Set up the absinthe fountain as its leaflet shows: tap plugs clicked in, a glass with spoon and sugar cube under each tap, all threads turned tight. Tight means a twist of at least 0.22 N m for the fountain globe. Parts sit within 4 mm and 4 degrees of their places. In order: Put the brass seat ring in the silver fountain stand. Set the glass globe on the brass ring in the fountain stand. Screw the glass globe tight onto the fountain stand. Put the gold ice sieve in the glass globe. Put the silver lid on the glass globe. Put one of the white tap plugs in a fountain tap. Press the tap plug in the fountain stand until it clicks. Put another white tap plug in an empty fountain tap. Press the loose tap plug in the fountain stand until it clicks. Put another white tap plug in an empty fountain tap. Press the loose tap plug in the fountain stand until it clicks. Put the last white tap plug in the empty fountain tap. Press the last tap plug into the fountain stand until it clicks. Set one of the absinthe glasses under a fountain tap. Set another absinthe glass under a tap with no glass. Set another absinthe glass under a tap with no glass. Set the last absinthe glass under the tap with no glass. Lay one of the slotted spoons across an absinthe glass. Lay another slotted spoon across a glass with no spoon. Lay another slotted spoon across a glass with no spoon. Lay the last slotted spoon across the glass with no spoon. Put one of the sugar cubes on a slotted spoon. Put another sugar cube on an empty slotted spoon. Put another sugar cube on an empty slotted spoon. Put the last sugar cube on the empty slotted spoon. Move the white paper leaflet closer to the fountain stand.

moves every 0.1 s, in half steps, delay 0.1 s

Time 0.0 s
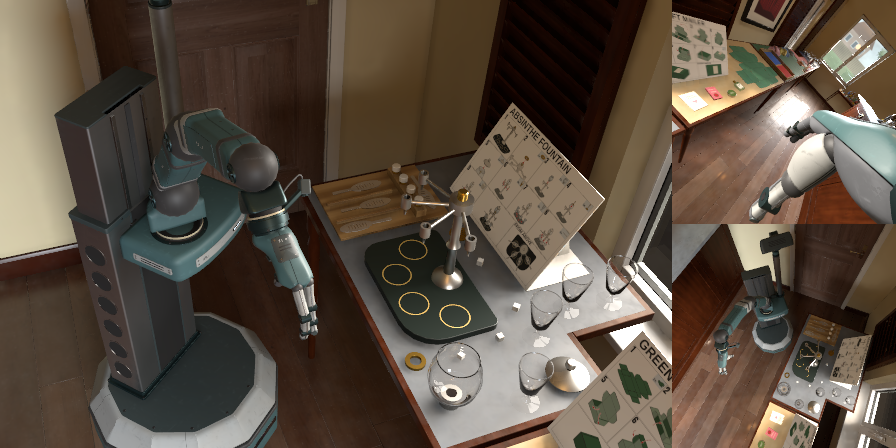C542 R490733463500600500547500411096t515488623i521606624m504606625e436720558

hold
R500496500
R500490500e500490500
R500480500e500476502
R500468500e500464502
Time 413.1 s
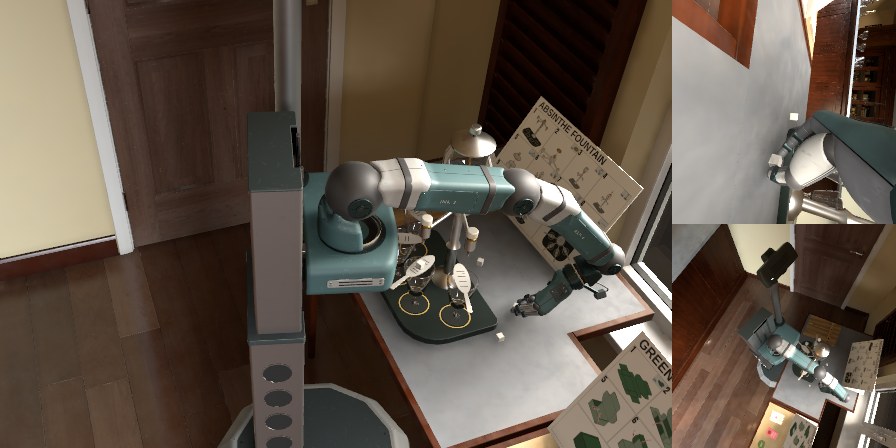C542 R621846566443571542441500419006t515531624i515562626m507543575e599749557

Rt500502500i500498500
Rt500504499i500496499m500500499
Rt501507497i501493497m500500497
R500490500t501507498
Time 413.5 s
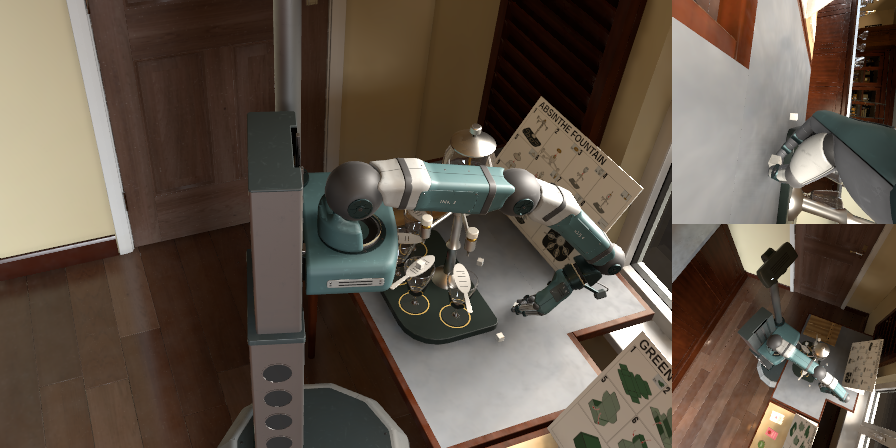C542 R621846566443571542441500419004t515533625i515560626m507544574e599749557

R500472498t501508498i502492498m500500497
R497452492507498495500i501492498m500500497
R489436479517496491500m500500497
R480424463528492484500m500500497
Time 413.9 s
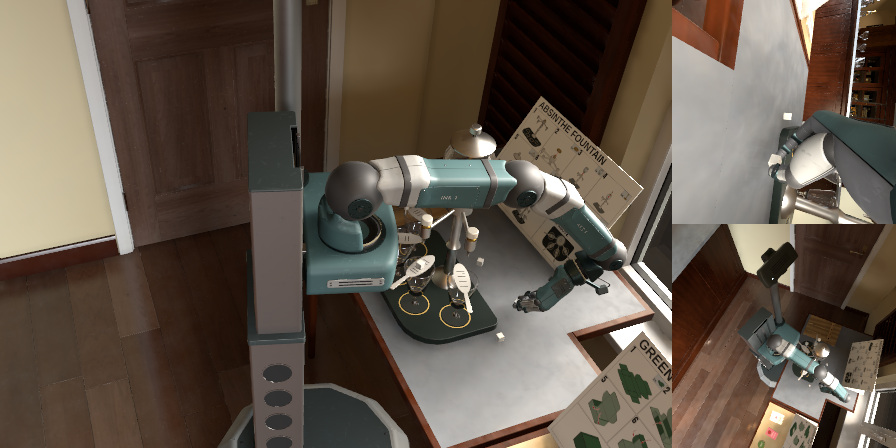C542 R621840566444570543442503419003t515534624i516559626m507544571e600740556

R469414444541484474500
R459408429549476464500m500500497
R454406420550470458500
R451408416545464453500
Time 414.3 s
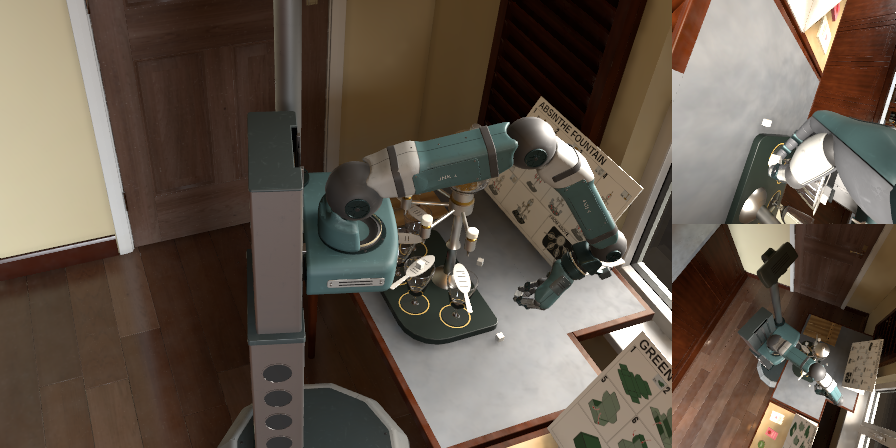C542 R615822554451566557455536419003t515533624i516559626m507544568e595706545

R451410418537460450500m500501498
R450410421526456447500
R450410423517454449500
R452410424507450450500
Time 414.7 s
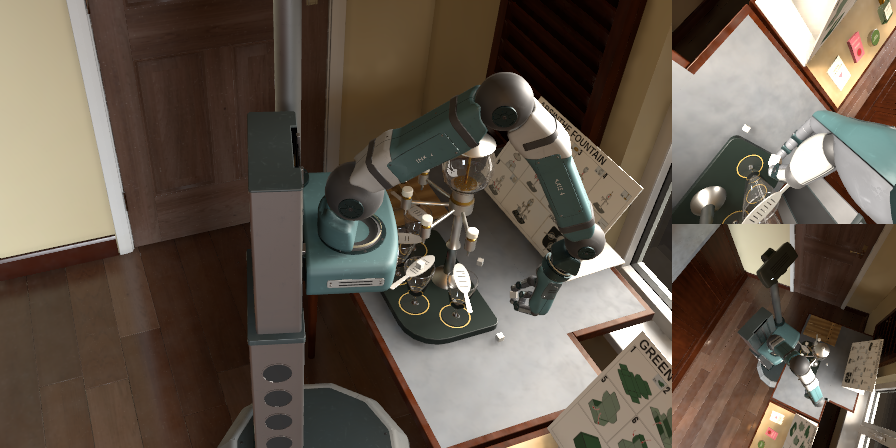C542 R605802535458566562499569427003t515533624i516559626m507545565e573675531

R452410424498448450500
R450408427489448453500
R450408427480446459500
R453414428472448464500
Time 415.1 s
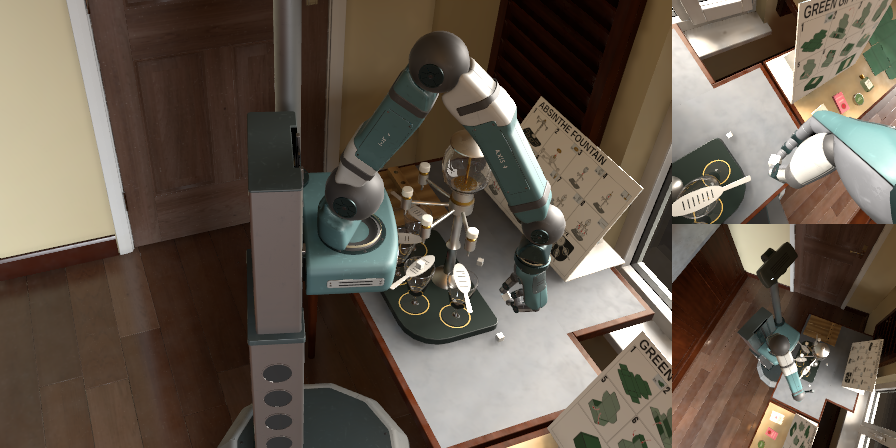C542 R595783517464581547551559437004t515533624i516559626m507545565e542657531

R455422432467452471500
R461434441466460479500
R468448452472470486500
R481468467481482493500
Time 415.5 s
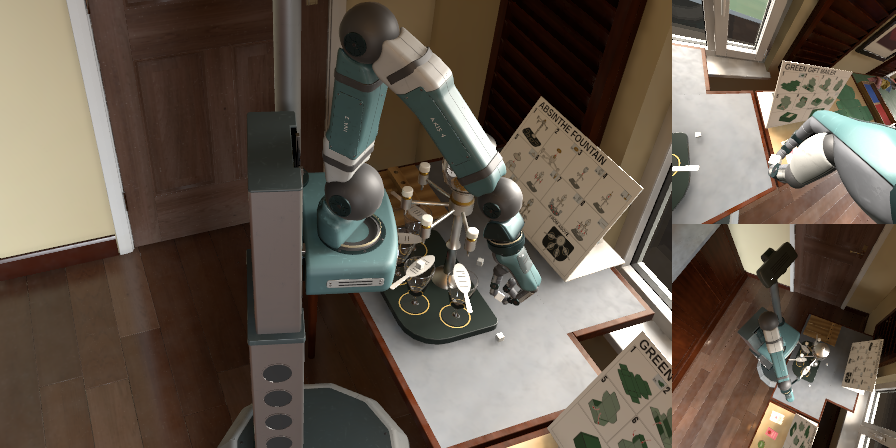C542 R586766502475596515582529451004t515533624i516559626m507545565e515652542

R491488483
hold
hold
hold
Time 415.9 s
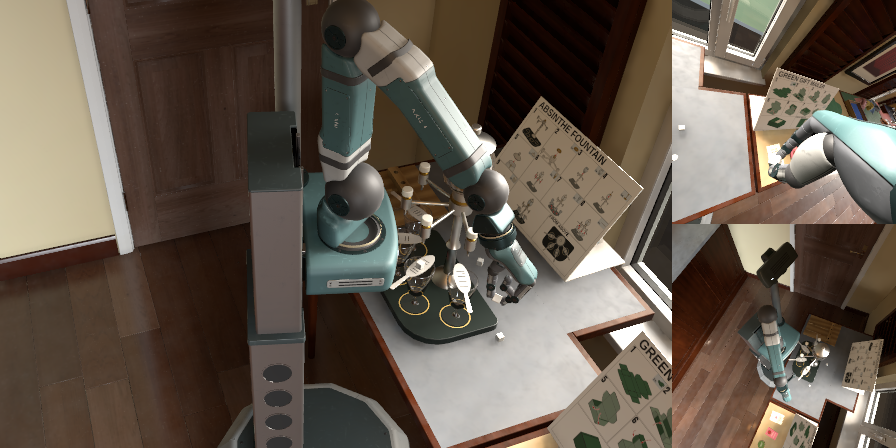C542 R584762497477597504586522455004t515533624i516559626m507545565e510653545

hold
hold
B499500503
B497500509
B496500517
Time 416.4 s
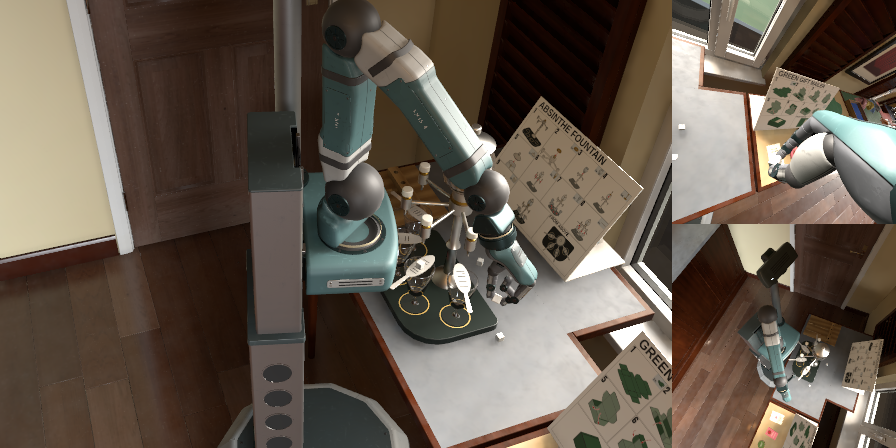C542 R584762497477597505586523455004t515533624i516559626m507545565e510652545

R498498500 B494500523
B492500529
B490500535
B488500542
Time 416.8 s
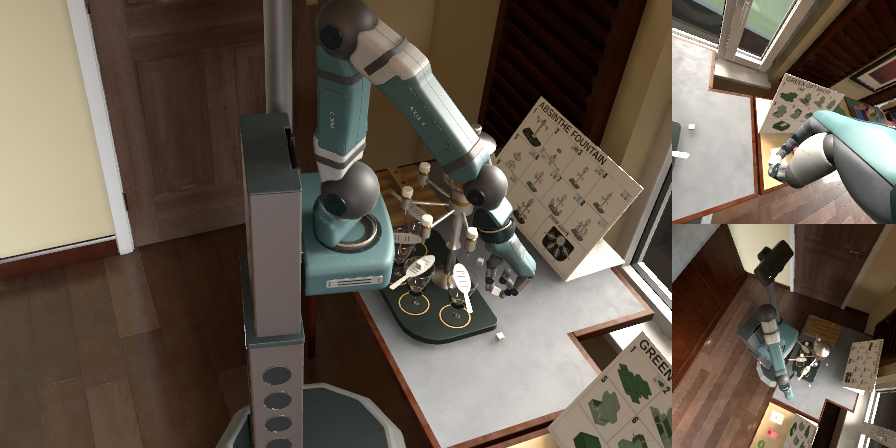C542 R584762503477597503589523461004t515533624i516559626m507545565e507653546

B487499547
R500500502 B486499552
B484499557
B482499562
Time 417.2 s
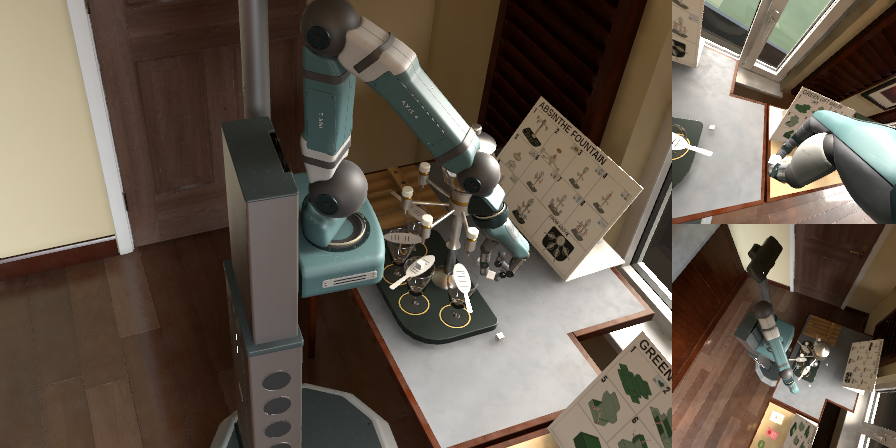C542 R583762514476597500594523474004t515533624i516559626m507545565e500653546

B482499566
B481499570
B480499574
B479498577
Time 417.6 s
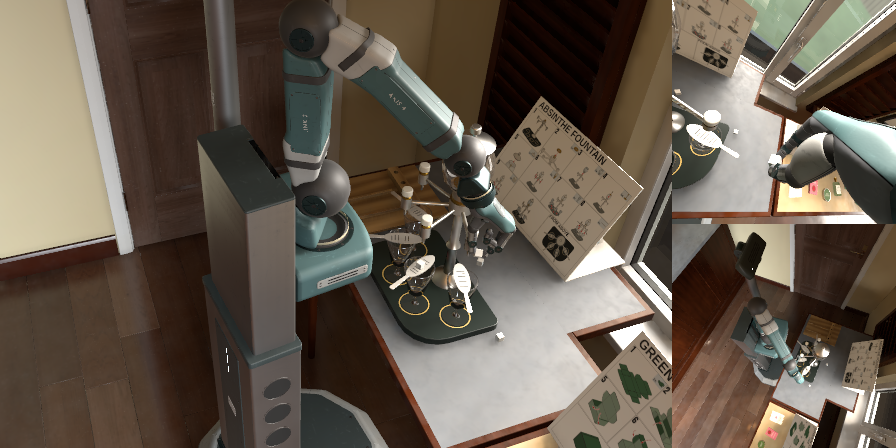C542 R578762529477597495597523494004t515533624i516559626m507545565e491653544

B478498579
R500500500500498500500 B477498580
R500500500 B477498581
B477498583
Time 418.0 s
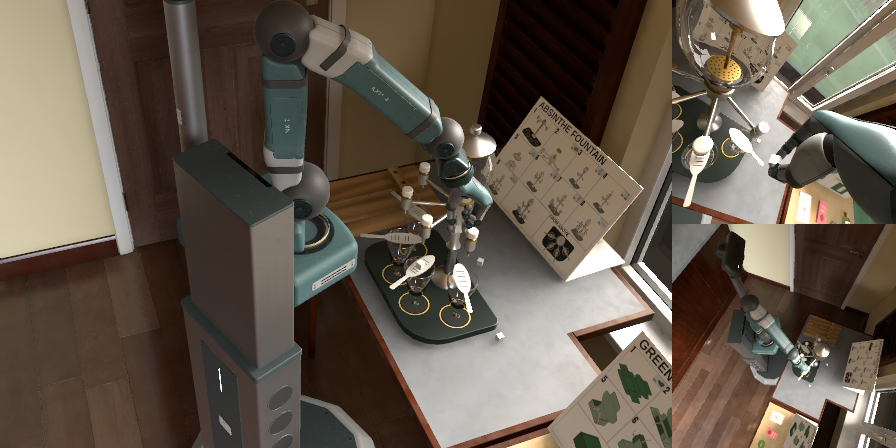C542 R569762546479597489596523518004t515533624i516559626m507545565e481653539

B477498583
B477498582
B478498582
B478498581
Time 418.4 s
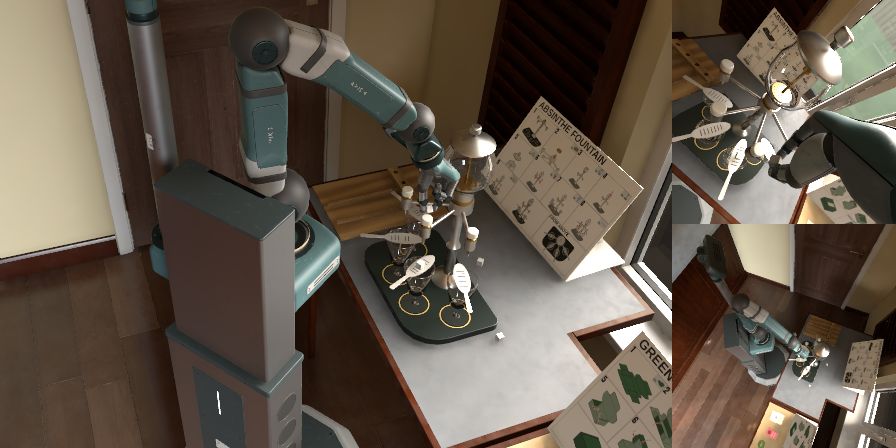C542 R555762561482597484588523542004t515533624i516559626m507545565e472653532

B478498579
B479498577
B480498574
B480498571
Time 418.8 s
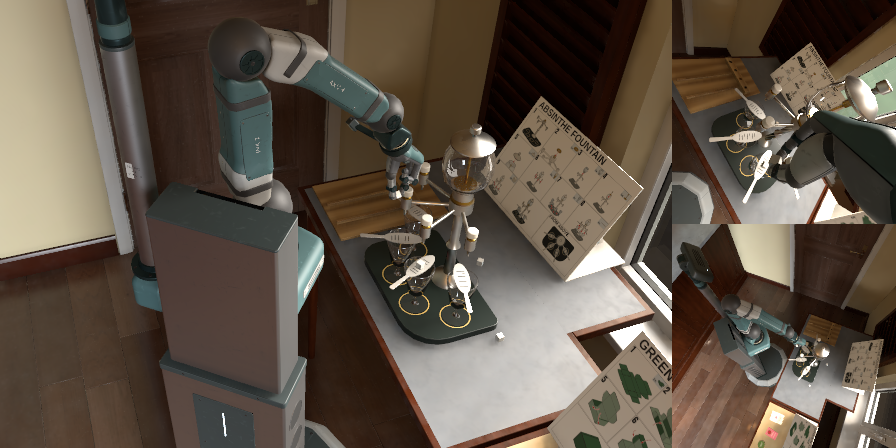C542 R539762571487597480575523562004t515533624i516559626m507545565e465653523

B481498566
B483498561
B485498558
B486498553
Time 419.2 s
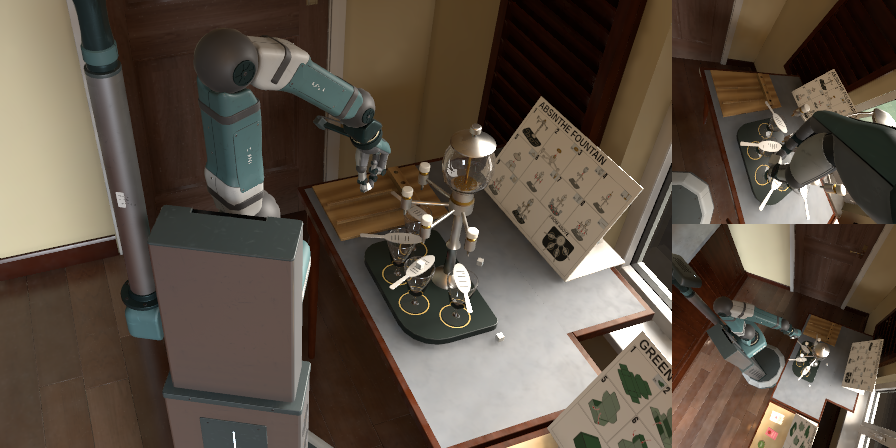C542 R523762577491597478561523576004t515533624i516559626m507545565e461653515

B487499547
B488499542
B490499537
B492499531
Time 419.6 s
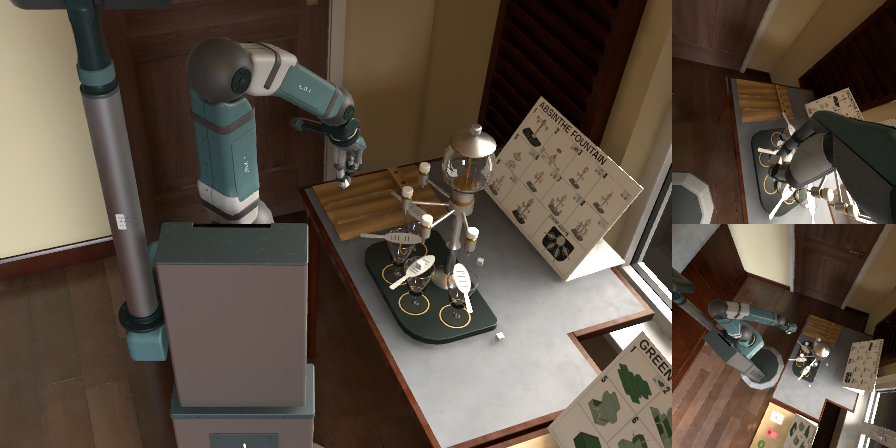C542 R511762579495597477549523584004t515533624i516559626m507545565e460653508

R502500502 B494499524
B496499519
B497499512
R500500500500502500500
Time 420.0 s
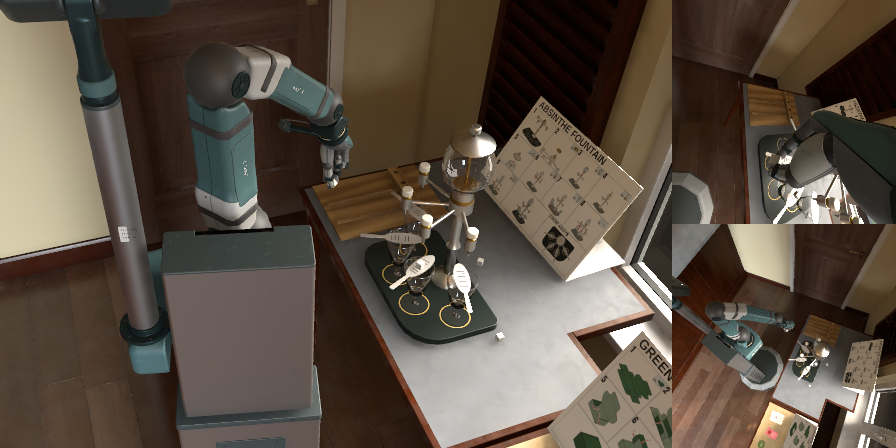C542 R506762579496597477542523588004t515533624i516559626m507545565e459652505

hold
hold
hold
R513510504501498496500 B500500500
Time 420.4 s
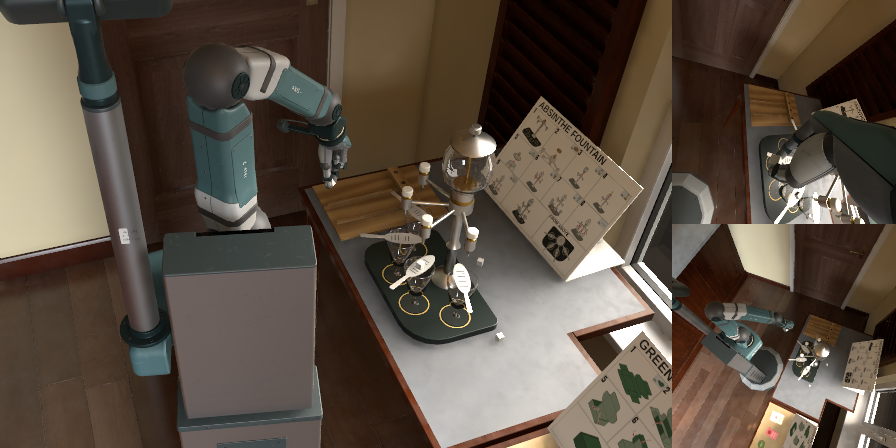C542 R505762579496597477542523588004t515533624i516559626m507545565e459653504

R530522510503494491500
R547536517504490487500
R560548521505488481500
R570562522506482475500
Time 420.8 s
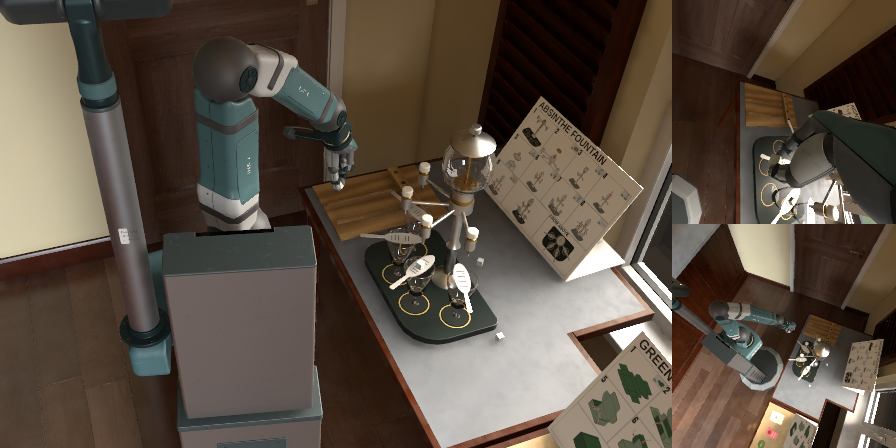C542 R511766582503598479540519590004t515533624i516559626m507545565e463652510

R578574521507478469500
R580586518506474463500
R575592513504472459500
R562588509504472457500
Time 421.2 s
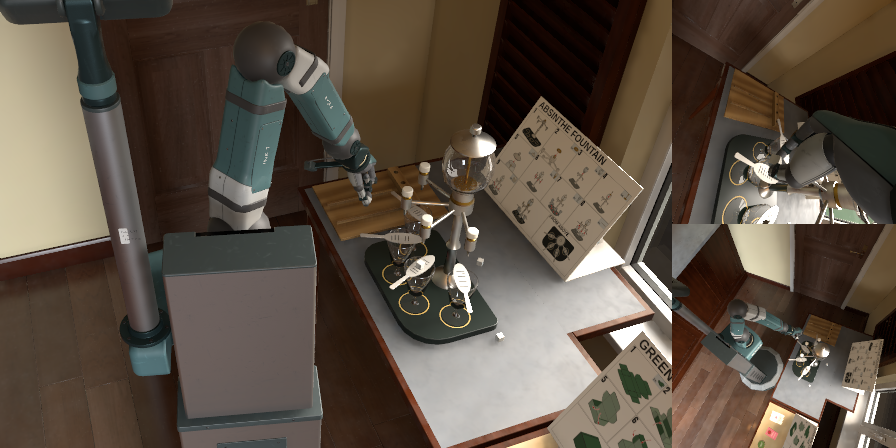C542 R528782587527595485528507596004t515533624i516559626m507545565e478656528

R552582506502474457500t500507498i502491497
R539566504501478464500
R527550504499484470500
R514528502499490482500
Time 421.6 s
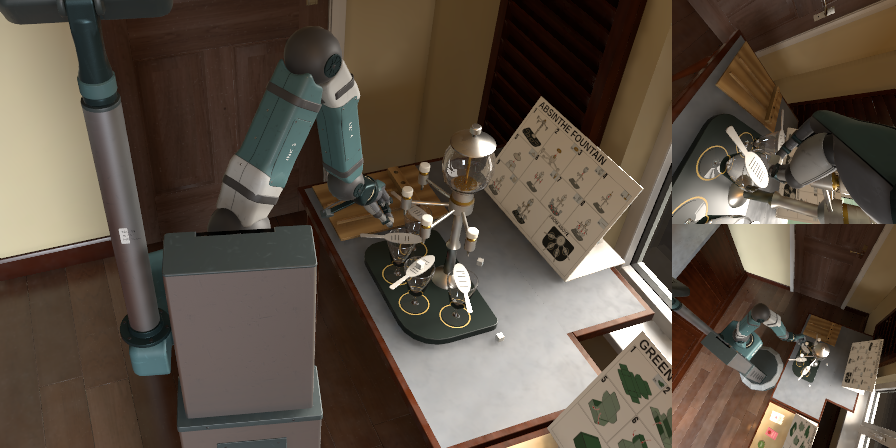C542 R541799589555583494510501599004t515533624i516559626m507545565e496668546

hold
hold
hold
hold
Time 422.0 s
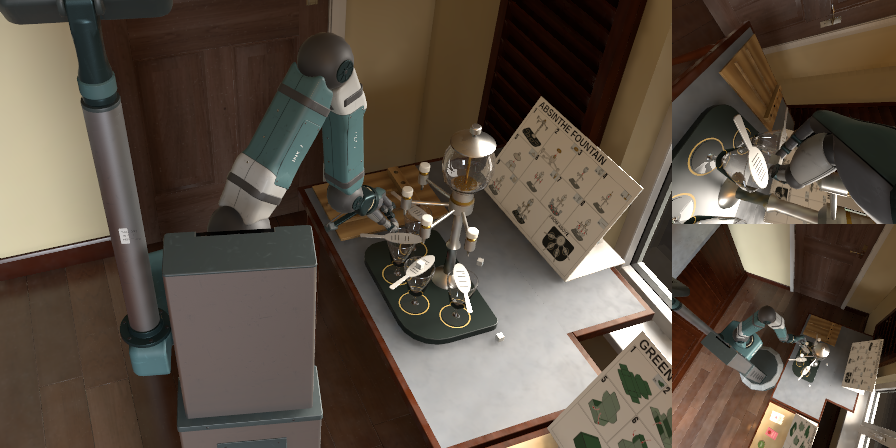C542 R543802590562579496506500600004t515533624i517558626m507545565e500672550

R502502500500502502500
R506506499501506506500
R512512500501508508500
R516516500501508506500
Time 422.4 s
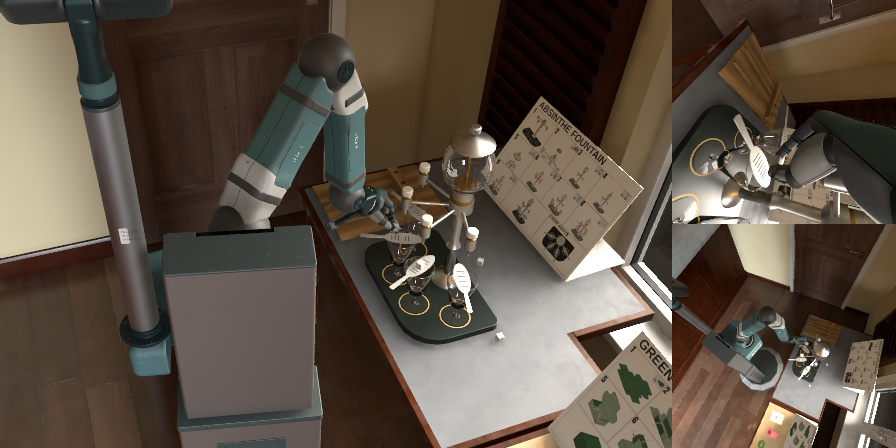C542 R544803590559580495509500600004t515533624i517558626m507545565e500672550

R516518500501506504500
R512518500
R510514499500502500500
R508508499
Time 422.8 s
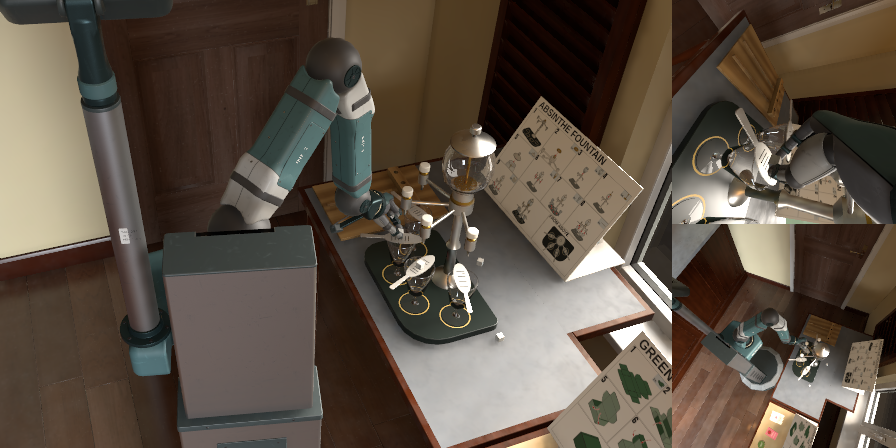C542 R547807590557582493512500599004t515533624i517558626m507545565e504675552

R506506499
R504506499
R504504499500500500500
Rt501508498i500493498
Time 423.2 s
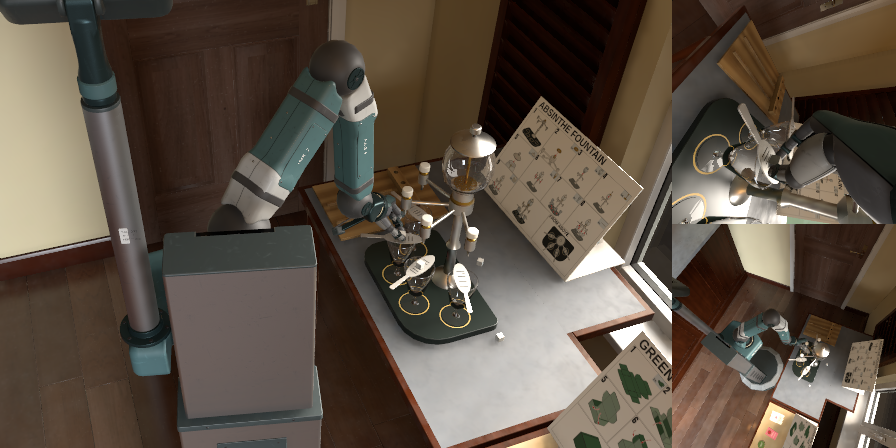C542 R548808589557582492513500599004t515533624i517558626m507545565e505677552

hold
hold
Rt501504499i501496499
Rt500499500i501500500
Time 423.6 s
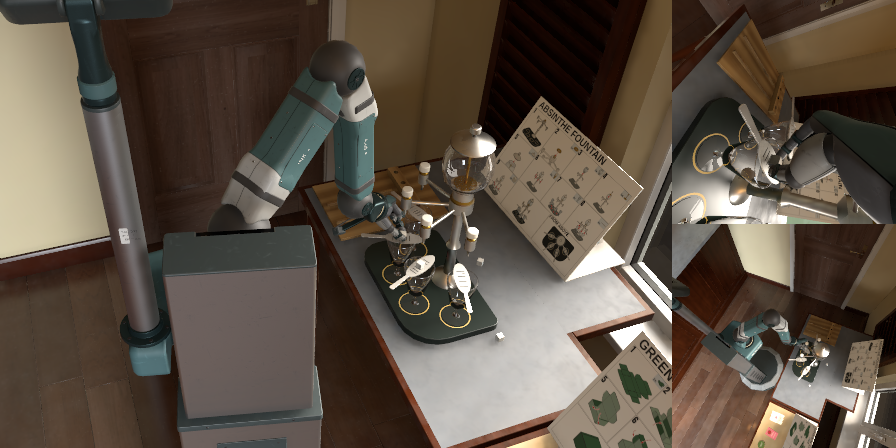C542 R548809589557582492513500599004t515533624i516559626m507545565e505677552

Rt500497500i500502500
Rt500496500i500504500
Rt500493500i499508500m500500502
Rt500496500m500498504
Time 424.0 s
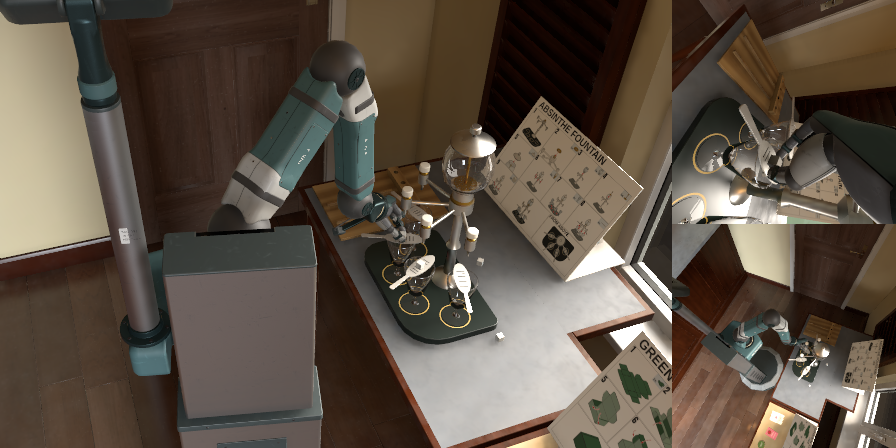C542 R548809589557582492513500599009t515530624i516562626m507545565e505677552

Ri499504500m500499503
Rm500498505
hold
Rm500499504
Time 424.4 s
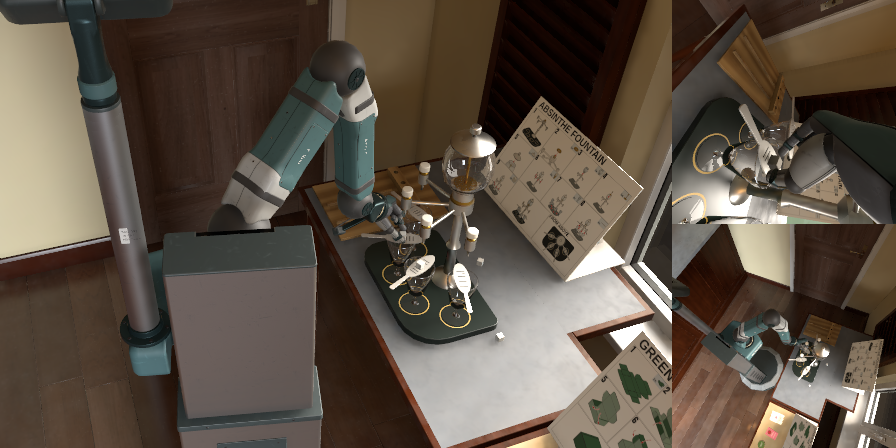C542 R548809589557582492513500599014t515526624i515567626m507543570e505677552

hold
R498498500m499501502
hold
R496496501
R490488501500498500500m500501501
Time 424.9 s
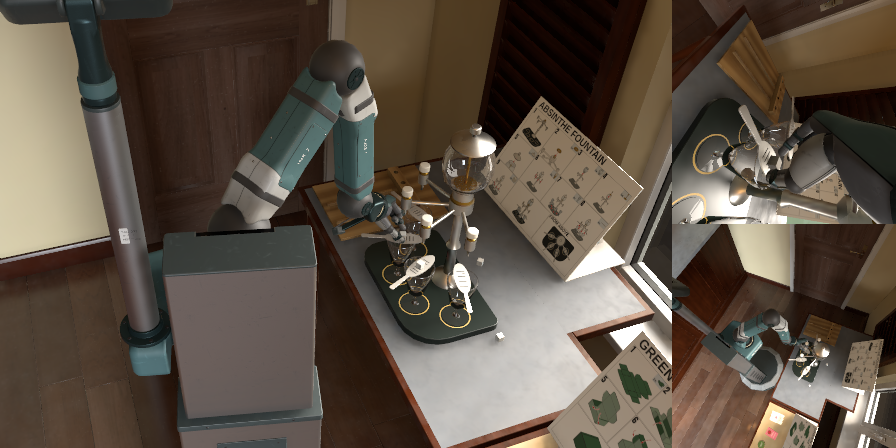C542 R548808589557582492513500599014t515526624i515567626m506543573e505677552

R482476501500496500500
R474462502500496500500
R470450504500496502500
R471434506503498504500
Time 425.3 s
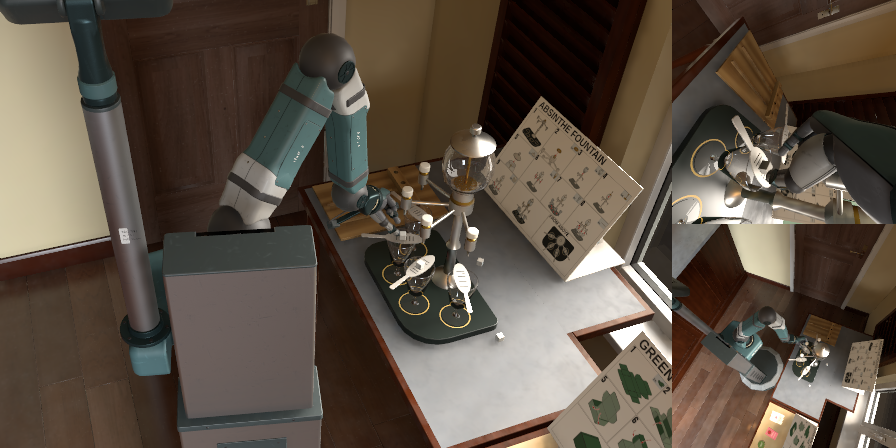C542 R543802590557582494510500599014t515526624i515567626m506544574e501672550

R475416508505502505500
R485404506507506509500
R496400503508512513500
R506410499508516513500
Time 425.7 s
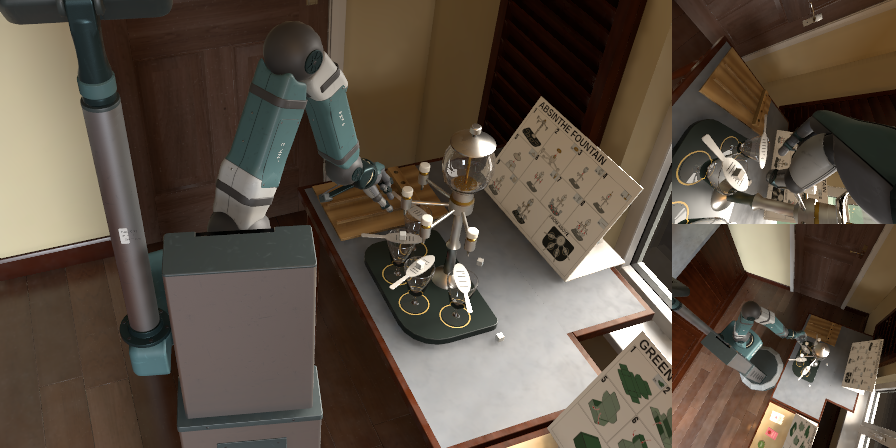C542 R539783591552585496513496599014t515526624i515567626m506544574e486660537

R511428492510518511500
R516448485510518511500
R521462477510520511500
R527472466512526510500
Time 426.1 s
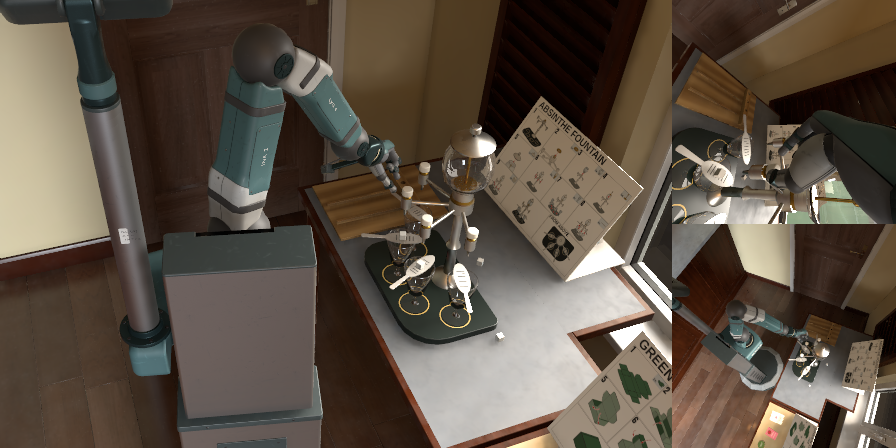C542 R541769589544590496527491596014t515526624i515567626m506544574e475654523

R535478452516532510500
R539480448516534510500
R535480452515532508500
R525484466513522504500
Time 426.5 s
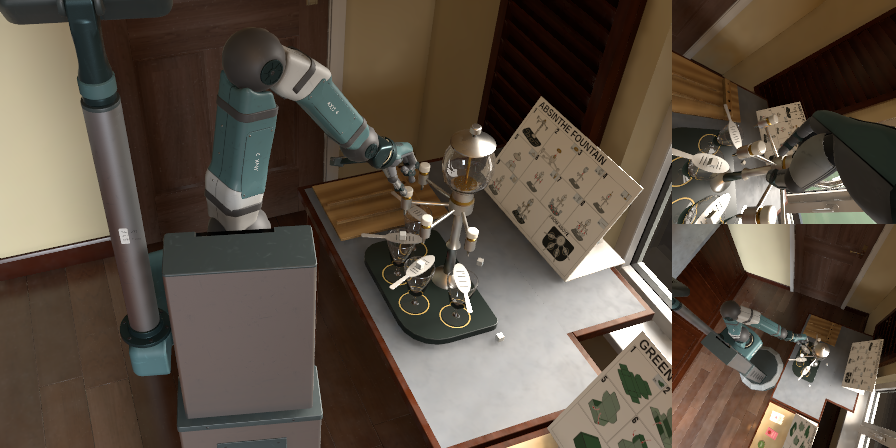C542 R547764580536593497550484585014t515526624i515567626m506544574e472653518

R513492482
hold
hold
R502500500500500500500
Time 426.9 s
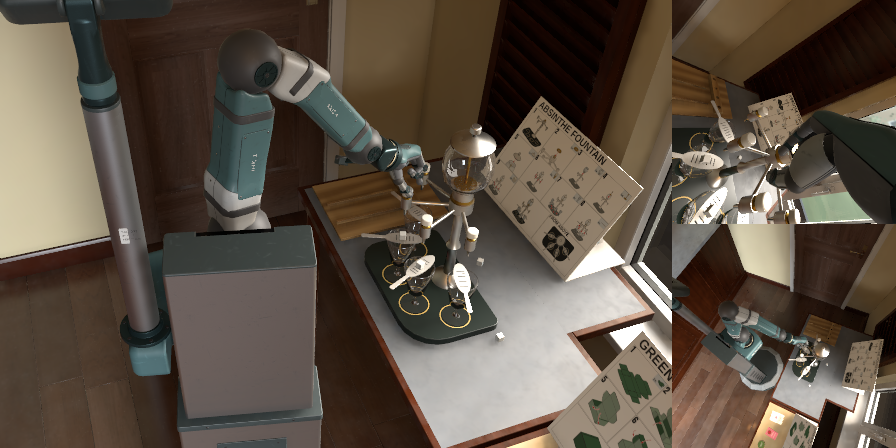C542 R550762577535594498556481581014t515526624i515567626m506544574e471653516

R493504505498496500500
R480510515494488499500
R468516529490480498500
R460522544486474500500
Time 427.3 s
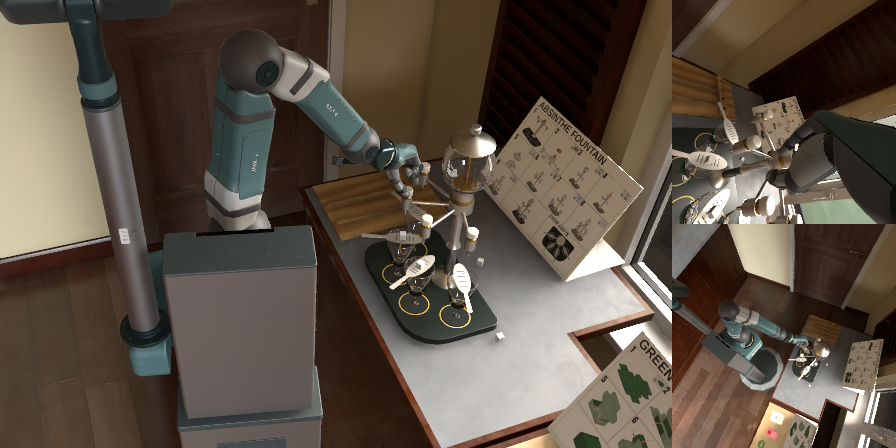C542 R547764579536593497551483585014t515526624i515567626m506544574e471653516

R461524550486474500500
R468526545490476500500
R475534536491480497500
R478546528491480495500
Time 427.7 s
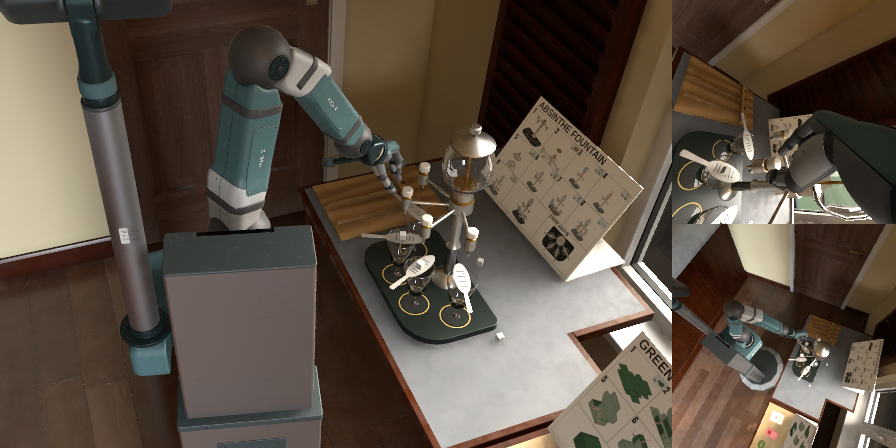C542 R540769588537593495534492594014t515526624i515567626m506544574e474654521

R479566519491480491500
R477588512492478489500
R479598505492478487500
R484596498492480487500
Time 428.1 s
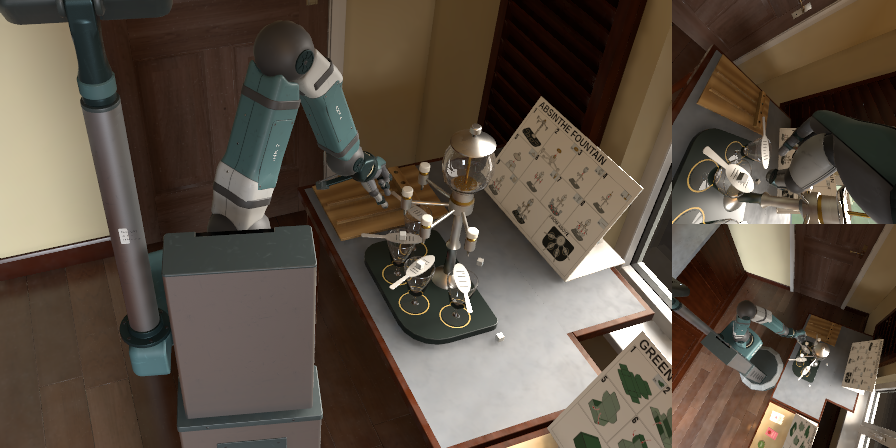C542 R536785591545589495519497598014t515526624i515567626m506544574e483658533

R487584494494484487500
R489566494497488490500
R491542495497492494500
R496518499
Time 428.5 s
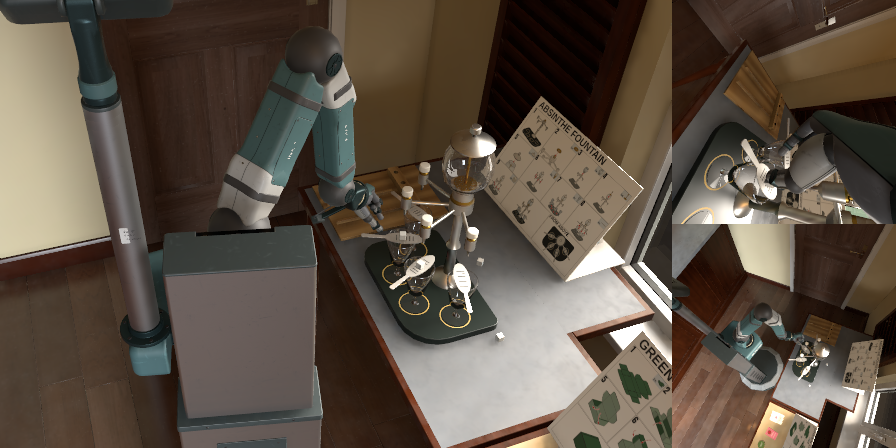C542 R534802590553585496508500600014t515526624i515567626m506544574e495668548

hold
hold
R500508500
R498518500
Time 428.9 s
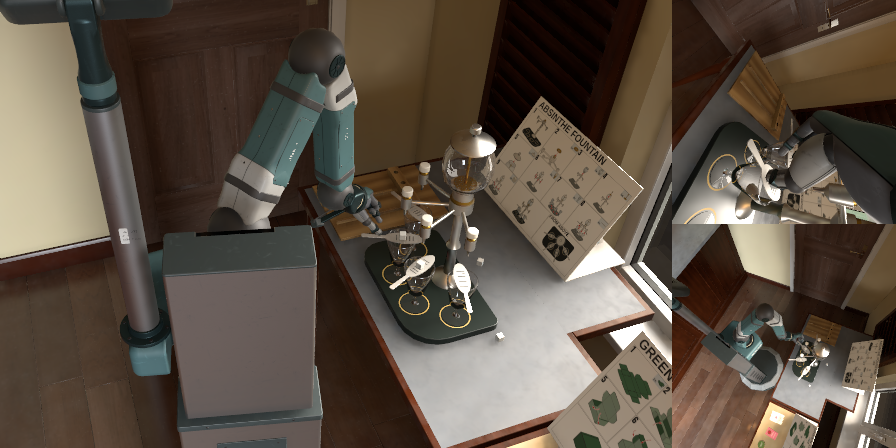C542 R534803590554584496507500600014t515526624i515567626m506544574e496670550

R498524500
R500526500
R500522500
R500518500
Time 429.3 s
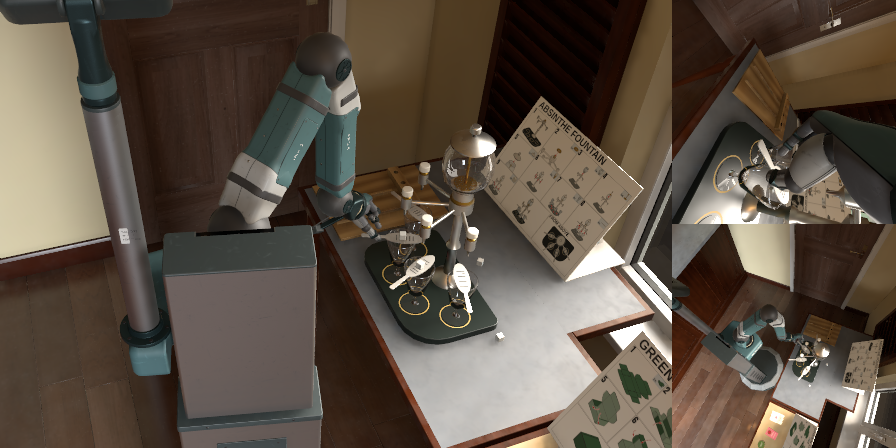C542 R533809590553584496507500600014t515526624i515567626m506544574e499674554

R500512500
R500510500
R500508500
R500506500
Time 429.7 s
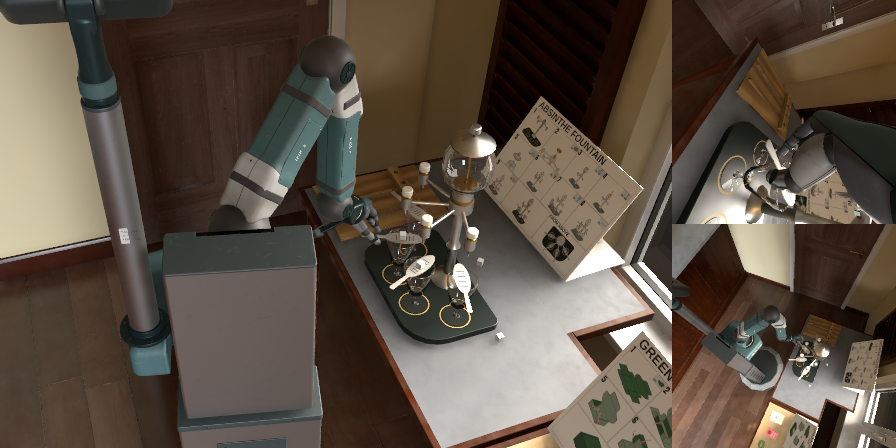C542 R533811590553584496507500600014t515526624i515567626m506544574e501677556

hold
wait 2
Rt500506500i500493500
hold
Ri501492500
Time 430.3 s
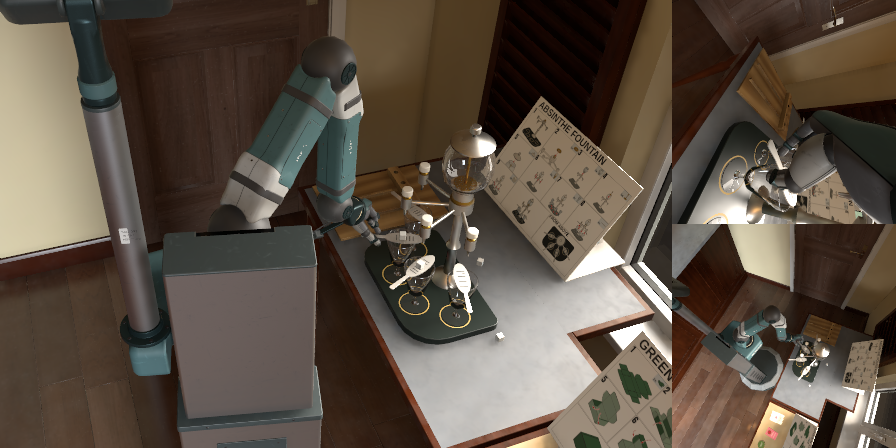C542 R533812590553584496507500600013t515527625i515566626m506544574e501677557

Rt500505500i501492500
Rt500505500i501493500
Rt500505500i501492499
Rt500501500i500495499
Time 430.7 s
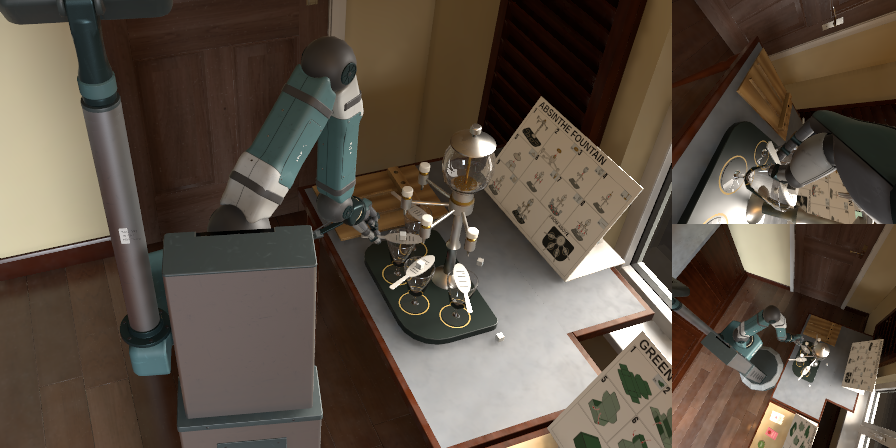C542 R533812590553584496507500600001t515534625i516557627m506544574e501677557

Rt501504498i501493497m500500499
Rt501506498i501493498m500500497
Rt501509498i501493498
Rt501508498m500500497
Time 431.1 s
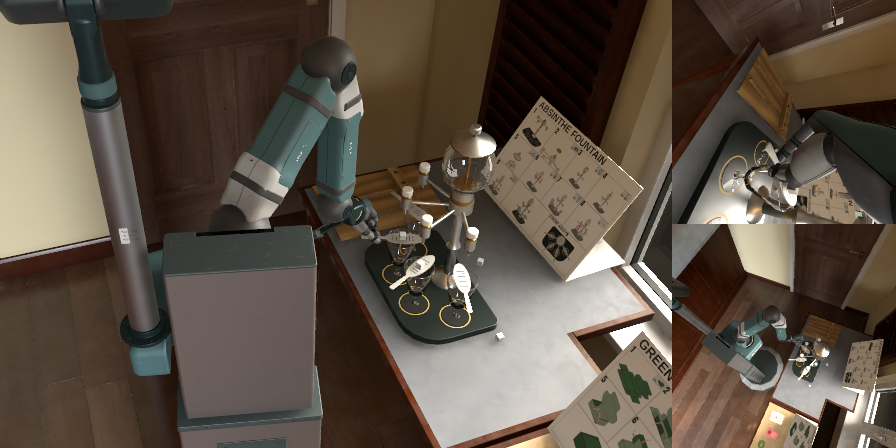C542 R533812590553584496507500600000t515534625i516554626m506544573e501677557

Rm500500497
hold
R498500500m500500497
R496500501
hold
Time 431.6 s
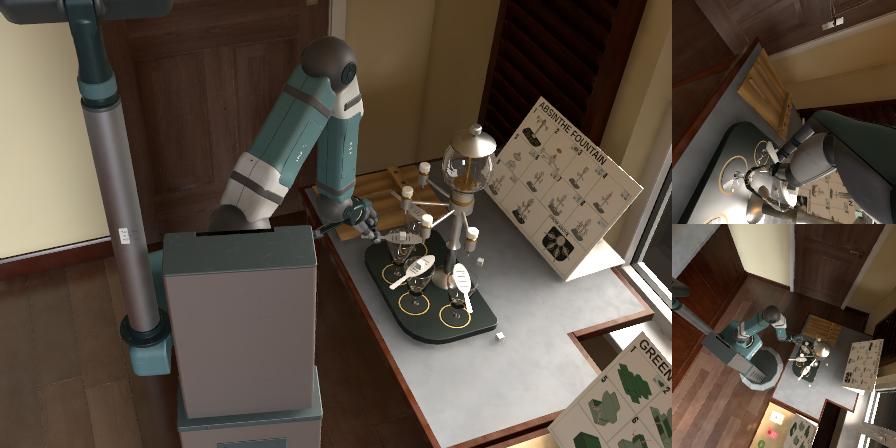C542 R533812590553584496507500600000t515535625i516555626m506544568e501677557

R498500500
hold
hold
R500500502
R501500504500500500500
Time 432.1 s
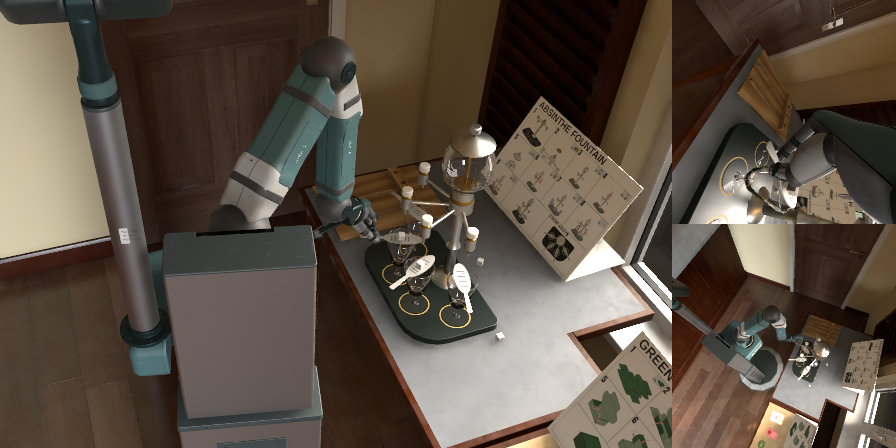C542 R533812590553585496507500600000t515535625i516555626m506544567e501677557

hold
R500500502
hold
hold
R500500502500498498500
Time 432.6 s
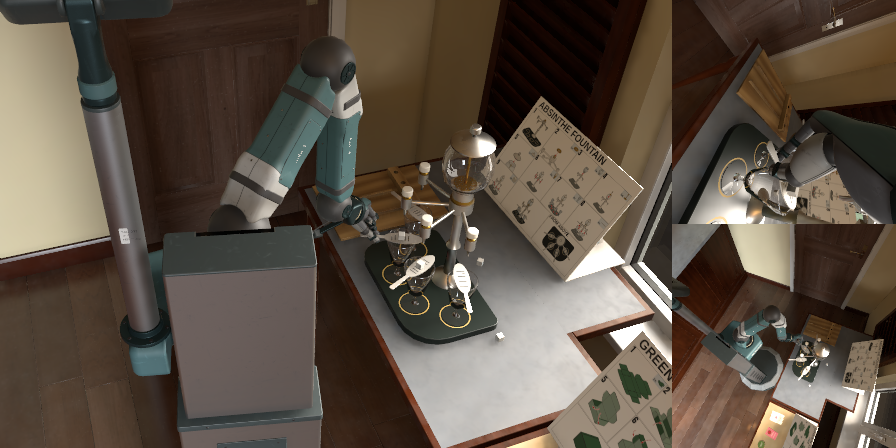C542 R533812591553585497507500600000t515535625i516555626m506544567e501677557

R500500502499496496500
hold
R500500500500498498500
R500500500500498498500
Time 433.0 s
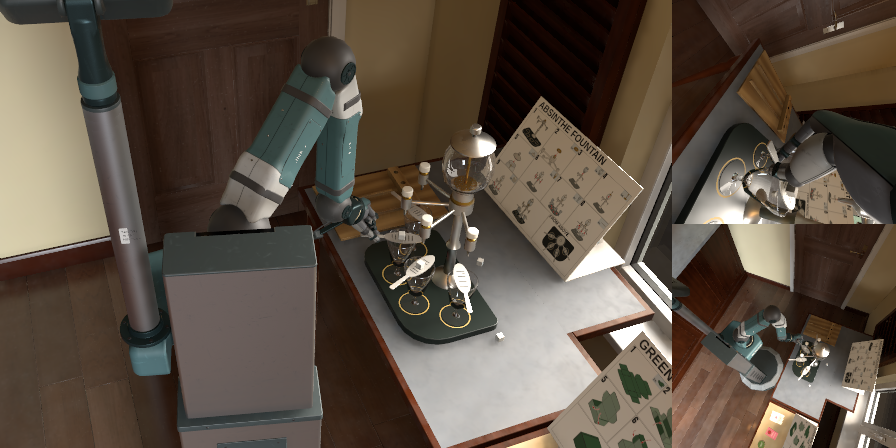C542 R533812591555584497505500600000t515535625i516555626m506544567e501678557

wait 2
Rt500503499i501496499
Rt500499500i500499500
Rt500498500i500502500
Rt500496500i499504500
Rt500490500i498514499m500500502
